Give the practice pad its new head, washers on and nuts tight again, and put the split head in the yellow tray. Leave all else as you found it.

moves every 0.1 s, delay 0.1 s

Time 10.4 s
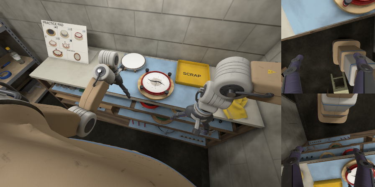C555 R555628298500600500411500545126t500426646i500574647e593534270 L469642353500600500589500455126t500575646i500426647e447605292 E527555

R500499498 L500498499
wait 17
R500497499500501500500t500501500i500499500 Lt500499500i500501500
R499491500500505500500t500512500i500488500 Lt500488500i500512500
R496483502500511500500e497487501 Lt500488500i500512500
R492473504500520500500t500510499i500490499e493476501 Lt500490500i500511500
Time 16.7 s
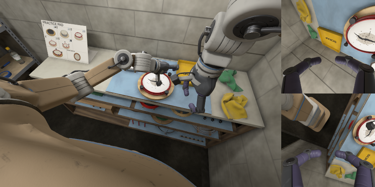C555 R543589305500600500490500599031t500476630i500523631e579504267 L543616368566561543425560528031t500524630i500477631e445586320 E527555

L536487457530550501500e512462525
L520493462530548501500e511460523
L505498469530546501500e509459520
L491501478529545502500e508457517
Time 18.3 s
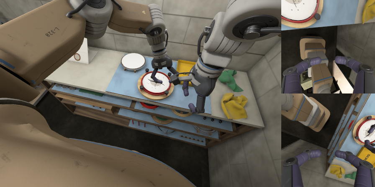C555 R543589305500600500490500599031t500476630i500523631e579504267 L534618348529591472590464477031t500524630i500477631e473531331 E527555

L486472516514528506500e524486483
L489472514512525505500e521488484
L491471512511523505500e519489485
L493472509509520504500e516491486
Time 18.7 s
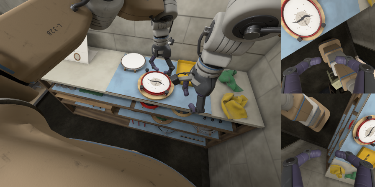C555 R543590305500600500490500599031t500476630i500523631e579504267 L527606358511598485571482432031t500524630i500477631e480523326 E527555

L494474507508517504500e515494487
L495476505507514504500e513494488
L496480503505511503500e510495490
L497483502504510502500e509499492
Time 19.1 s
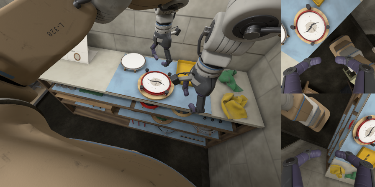C555 R543589305500600500490500599031t500476630i500523631e579504267 L525595363503600495551494414031t500524630i500477631e485518321 E527555

L497487501503507502500e507501495
L498492499502504501500e505501496
L498496498e503502498
L498498497501501500500e503503498
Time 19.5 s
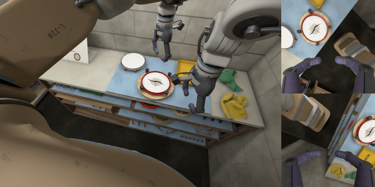C555 R543589305500600500490500599031t500476630i500523631e579504267 L524590365500600499541499409031t500524630i500477631e487517319 E527555

Le502503499
hold
hold
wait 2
L497499496
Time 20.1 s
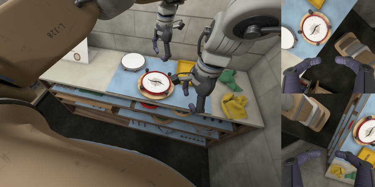C555 R543589305500600500490500599031t500476630i500523631e579504267 L524590365500600500540500409031t500524630i500477631e487516319 E527555

hold
hold
hold
R500500498 L498501497
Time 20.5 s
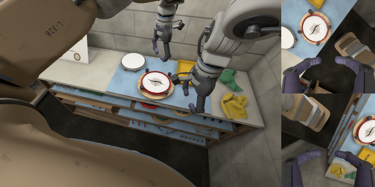C555 R543589305500600500490500599031t500476630i500523631e579504267 L524590364500600500540500409031t500524630i500477631e486516319 E527555

R500504498e502511503 L498504497e498501501
R500508498e503519504 L498508497e496503501
R500513499e502524504 L498513497e496508500
R500517499e501527503 L499517497e499516500
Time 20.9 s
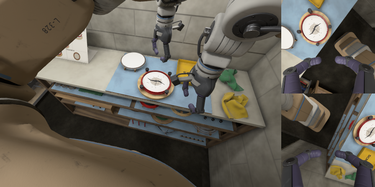C555 R543590305500600500490500599031t500476630i500523631e580506267 L524590364500600500540500409031t500524630i500477631e485513320 E527555

R500521498500501500500e502530504 L499521497e500522500
R499524498e502532504 L499524498e501525501
R500525499e501531504 L499524498e502526501
R500523498e501529503 L498523497e502525501
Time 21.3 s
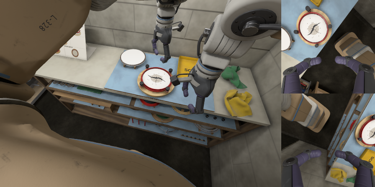C555 R543591305500600500491500600031t500476630i500523631e581509269 L524591364500600500541500409031t500524630i500477631e484512320 E527555

R500518498e500524502 L498518497e502523500
R500517498e500522501 L499517498e502522499
R499520498e500523501 L499520498e503524499
R500521498e500523501 L499521497e503524500
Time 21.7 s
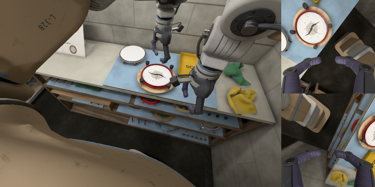C555 R543591305500600500491500600031t500476630i500523631e581511269 L524591364500600500540500409031t500524630i500477631e483511320 E527555

R500519499e500521501 L499519498e502522500
R500518499e500520501 L499518498e502521500
R500518498e500520501 L499518498e502522500
R500517498e500520501 L499517498e502521500
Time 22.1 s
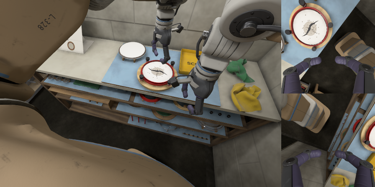C555 R543592304500600500491500600031t500476630i500523631e581513270 L523592364500600500541500409031t500524630i500477631e483512320 E527555

R500517498e500520501 L499517497e502521500
R500518498e500520501 L499518497e502522500
R500518499e500519500 L499518498e502521500
R500519499e500521501 L498519498e502522500
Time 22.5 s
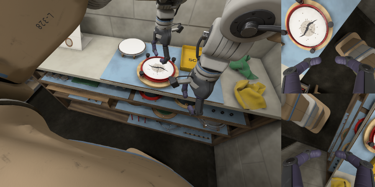C555 R543592304500600500491500600031t500476630i500523631e581512269 L523592363500600500540500409031t500524630i500477631e482511320 E527555

R500518498e500521501 L499518498e502522500
R500520498e500522501 L499520498e502523500
R500520499e500522501 L499520498e502523500
R500520499e500522501 L499520498e502523500
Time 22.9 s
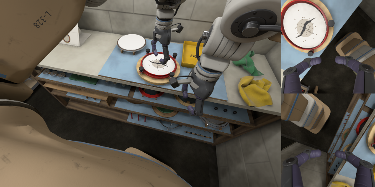C555 R542591304500600500491500600031t500476630i500523631e581511269 L523592363500600500540500409031t500524630i500477631e482510320 E527555

R499521498e500523501 L499521498e502523501
R500522498e501523502 L499521498e502524501
R500520498e501522502 L499519498e502522501
R500519499e501521501 L499519498500500500500e502521501
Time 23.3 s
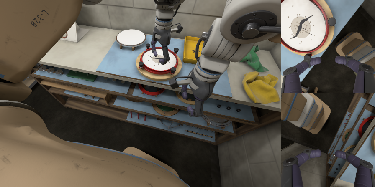C555 R542591303500600500491500600031t500476630i500523631e581512269 L523592362500600500540500409031t500524630i500477631e481510320 E527555

R500516499e500519501 L499517498e502520500
R500513498e500517500 L499513498e502519499
R500509498e500513500 L499508498e502514499
L499503498
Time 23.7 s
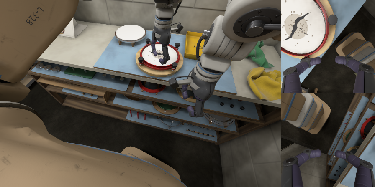C555 R542589302500600500491500600031t500476630i500523631e581510268 L522590361500600500540500409031t500524630i500477631e480507319 E527555

L499500498
hold
hold
hold
hold
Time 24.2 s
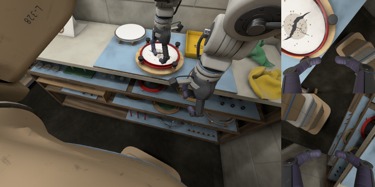C555 R542589302500600500491500600031t500476630i500523631e581511268 L522590361500600500540500409031t500524630i500477631e480507319 E527555

E490497
E464492
E433484
E410479
E408478
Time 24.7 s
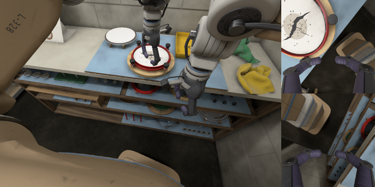C553 R533590306500600500479500598031t500476630i500523631e576511277 L507590362500600500551500414031t500524630i500477631e470508315 E520554

E429483
hold
hold
hold
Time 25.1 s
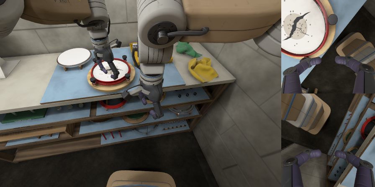C549 R508591311500600500449500586031t500476630i500523631e558513297 L465592356500600500576500435031t500524630i500477631e445509300 E501549

hold
hold
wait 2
B501500501
B505500503
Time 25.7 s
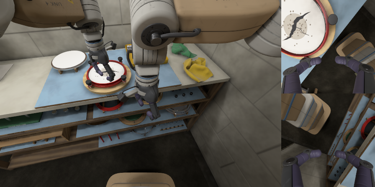C549 R507591311500600500447500585031t500476630i500523631e557513298 L462592355500600500577500437031t500524630i500477631e444509298 E500549

B511500505
B517500508
B523501512
B528501515
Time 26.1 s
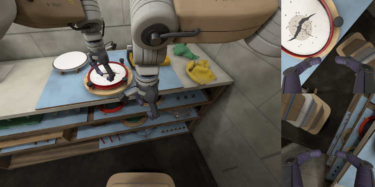C548 R507591311500600500447500585031t500476630i500523631e557513297 L462592355500600500577500437031t500524630i500477631e444510298 E500549

B532501516
B536501518
B539501519
B541501520
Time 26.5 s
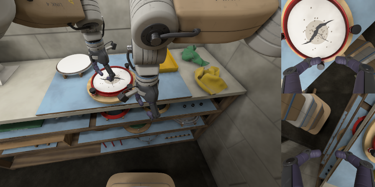C549 R507591311500600500447500585031t500476630i500523631e557513299 L462592355500600500577500437031t500524630i500477631e444510299 E500549

B542501521
B542501522
B541502521
B541502520
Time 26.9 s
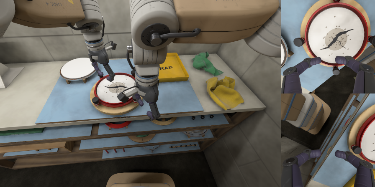C549 R506591311500600500447500585031t500476630i500523631e557513296 L462592355500600500577500437031t500524630i500477631e444510296 E500549

B537501518
B533500517
B529501515
B525501513
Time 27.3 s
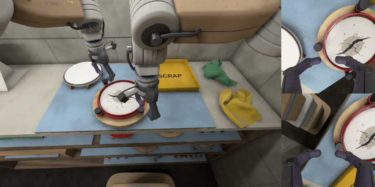C549 R506591310500600500447500585031t500476630i500523631e557513296 L462592354500600500577500437031t500524630i500477631e444509297 E500549

B519500510
B513500506
B507500503
hold
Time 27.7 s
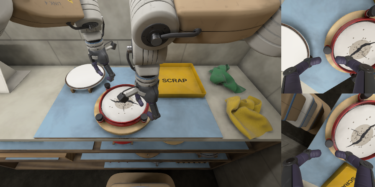C549 R507591310500600500447500585031t500476630i500523631e557513297 L462592354500600500577500437031t500524630i500477631e444509297 E500549

hold
hold
hold
R500506500500503500500e499501500 L500506499500503500500
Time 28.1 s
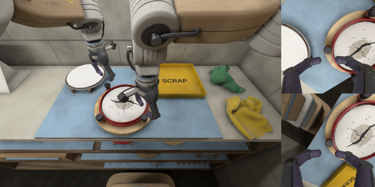C549 R507591311500600500447500585031t500476630i500523631e557513299 L462592355500600500577500437031t500524630i500477631e444509298 E500549

R500513500500506500500e498501500 L500513499500507500500
R499520500500508500500e498504501 L500520499500509500500
R499523500500508501500e498507502 L500522499501509500500
R500522499500505501500e498507502 L500521499501507500500
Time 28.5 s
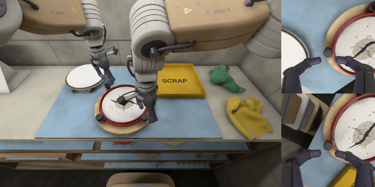C549 R506598311500600500455500589031t500476630i500523631e556514298 L462599355500600500571500429031t500524630i500477631e444512299 E500549

R501518499e498504501 L500517499
R501513499501501500500e498505501 L500512498
R501508499 L500508498
R500503498
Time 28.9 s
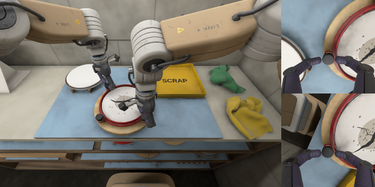C549 R506606311500600500458500591031t500476630i500523631e555515299 L462605355500600500567500426031t500524630i500477631e443516301 E500549

L500500499
hold
R501499499
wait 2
L501498499
R500498500 L501498500
